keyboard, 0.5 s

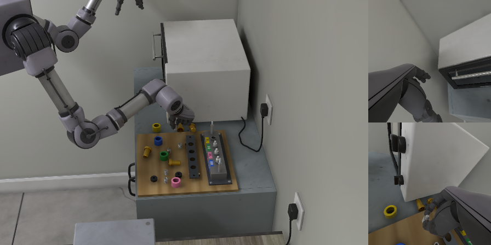R -37 1287 1726, -23 97 13, 70 7 71, 2, tips 15 34 124, 21 58 126, 5 44 64, -12 42 57, -27 39 52. L -241 1026 2212, 0 100 0, -82 0 -57, 96, tips 15 12 123, 26 -105 124, 5 -106 125, -16 -106 122, -40 -102 103. Base. Camera 1354, 0 59 80, 100 0 0

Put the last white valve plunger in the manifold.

R> d102 r21 s39 x1 middle 0 1 -1 ring 0 1 -1 little 0 1 -1
